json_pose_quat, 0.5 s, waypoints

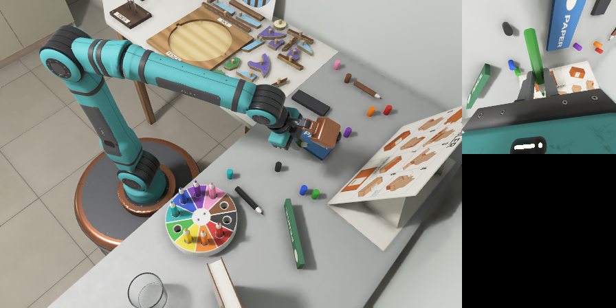R 648 111 166, 43 26 -87, 5 95 31, 19. Base. Camera 704 -513 1027, -22 50 -84, 92 39 -1
{"arm": {"position": [0.648, 0.111, 0.166], "rotation": [0.213, 0.061, 0.964, 0.148], "gripper": 0.019}, "base": [0.000, 0.000, 0.000]}

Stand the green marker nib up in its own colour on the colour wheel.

{"arm": {"position": [0.550, -0.067, 0.198], "rotation": [0.413, -0.056, 0.898, 0.142], "gripper": 0.013}}
